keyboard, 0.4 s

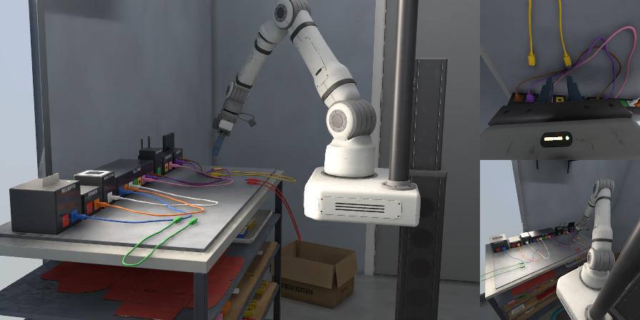R -85 336 2131, -35 94 0, 1 1 -100, 27. Base. Camera 434, 0 17 99, 100 0 0

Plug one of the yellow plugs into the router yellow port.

> d1 f27 s15 q9
